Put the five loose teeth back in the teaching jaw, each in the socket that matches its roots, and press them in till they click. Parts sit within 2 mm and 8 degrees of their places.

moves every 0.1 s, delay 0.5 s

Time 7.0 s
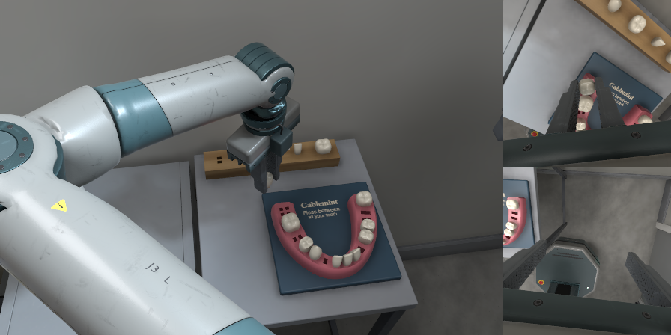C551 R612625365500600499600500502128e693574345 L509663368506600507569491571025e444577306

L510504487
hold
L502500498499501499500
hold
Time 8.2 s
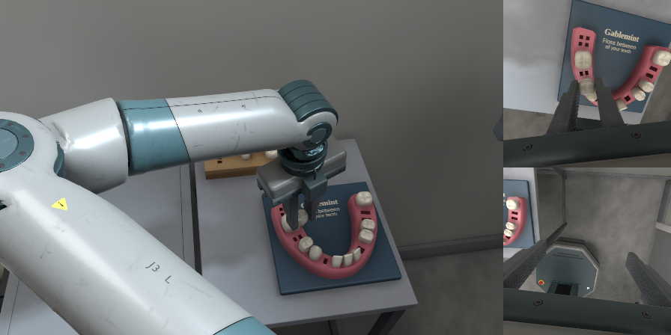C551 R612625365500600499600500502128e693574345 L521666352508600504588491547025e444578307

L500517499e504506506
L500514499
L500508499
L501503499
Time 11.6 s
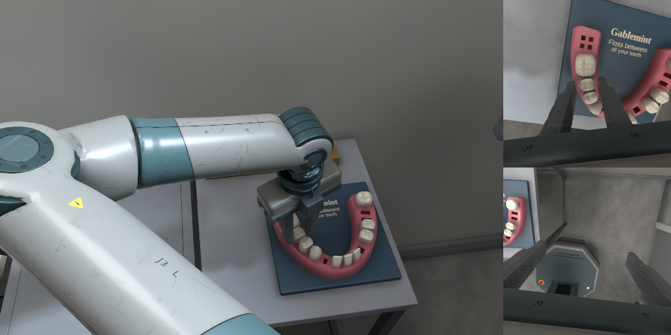C551 R612625365500600499600500502128e693574345 L520674352508600504587491549035e445581309

L482503538500477501500
L482503538500477501500e511499514
L482502539501477501500
L481502539501477500500
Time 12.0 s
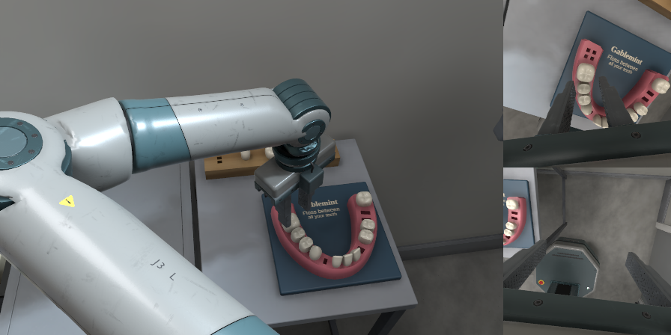C551 R612625365500600499600500502128e693574345 L517668360507600506572491569038e446579309

L482503539501477500500
L482503539501477500500
L482503539501477501500
L482502539501476501500e518503520
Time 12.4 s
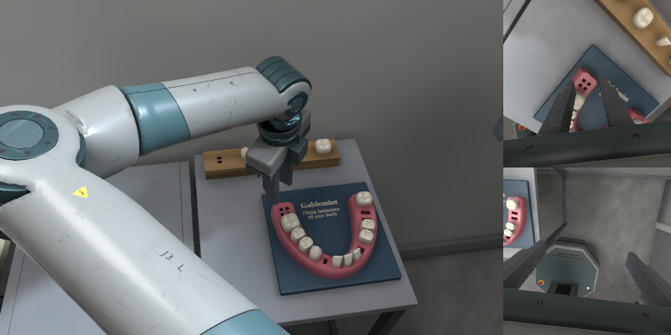C551 R612625365500600499600500502128e693574345 L510669374505600506549492587038e448579313

L482503538501476501500e519503520
L483502535501479501500e518503518
L486502528501483501500e516504516
L491500519501488500500
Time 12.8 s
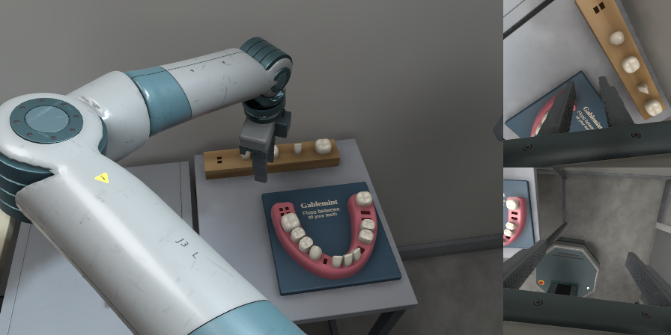C551 R612625365500600499600500502128e693574345 L504671388503600508523492597038e452581318

L496500509
hold
hold
hold
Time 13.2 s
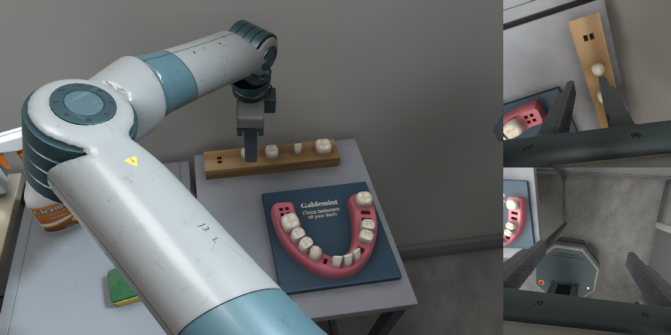C551 R612625365500600499600500502128e693574345 L497672401500600508496492600038e458581324

L501506499
L501514499500500501500
L501522499
L501524499
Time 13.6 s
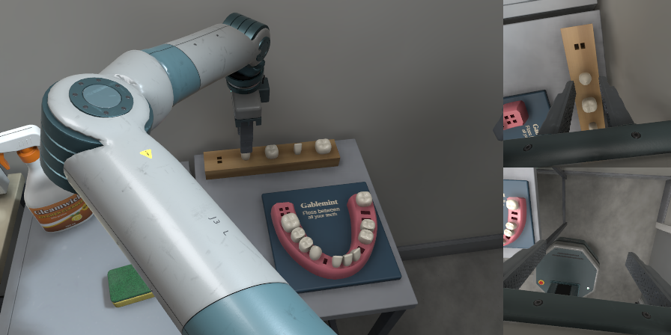C551 R612625365500600499600500502128e693574345 L496673405499600509488491599038e459582325

L501522499
L501517499
L501509499
hold
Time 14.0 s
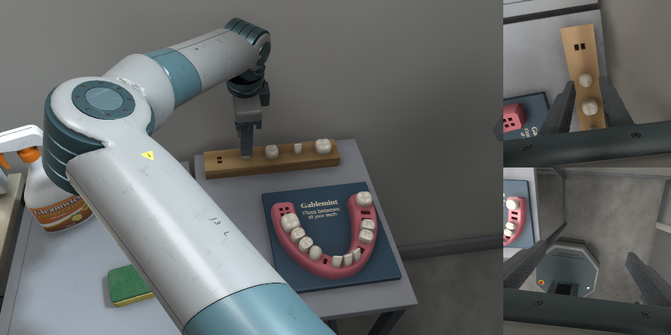C551 R612625365500600499600500502128e693574345 L496677405499600509488491599038e460584326

hold
L500499499500500500481
hold
hold
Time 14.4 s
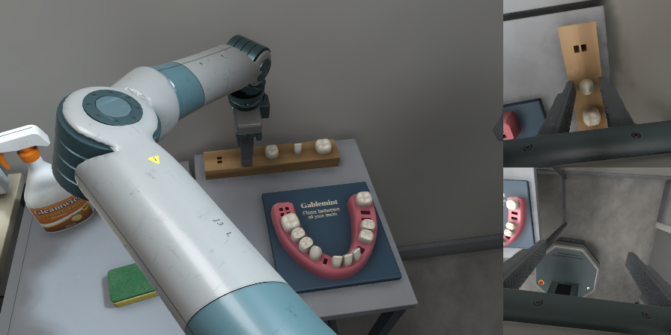C551 R612625365500600499600500502128e693574345 L496684405499600509488491599038e460588327

L501499499
L501497499
L501489499
L501478499e502488500
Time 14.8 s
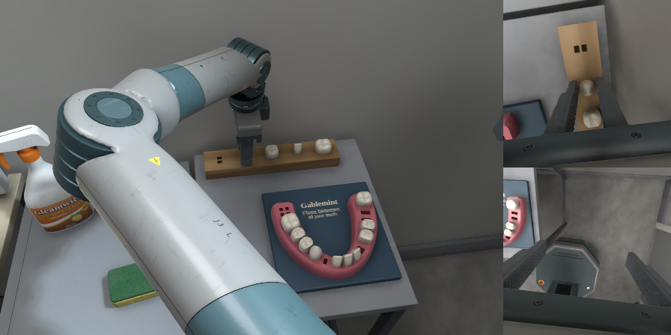C551 R612625365500600499600500502128e693574345 L496684405499600509488491599022e460588327

L501466499500497500500
L503458497500493500500
L510454488500487500500
L520456477500483500500
L531468464500481500500e499475492
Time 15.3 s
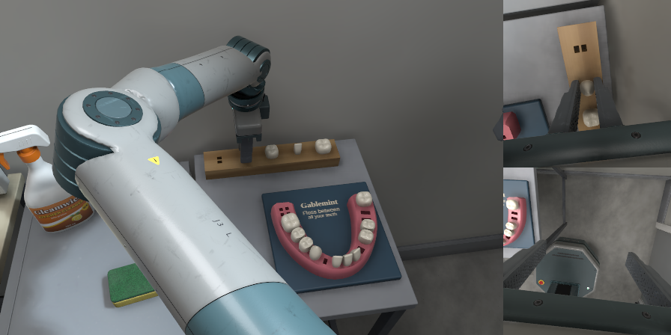C551 R612625365500600499600500502128e693574345 L496681405499600509488491599022e460586326

L539483456499482500500e501478494
L543494451499482500500
L545498449499483500500
L545500449499483500500
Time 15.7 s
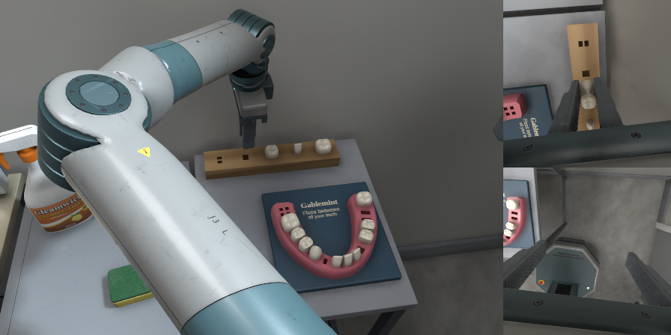C551 R612625365500600499600500502128e693574345 L499667402498600509475491596022e459578324

L546500448499483499500
L546500449499483499500e514489509
L546500448499483499500e518487511
L545500449499483500500
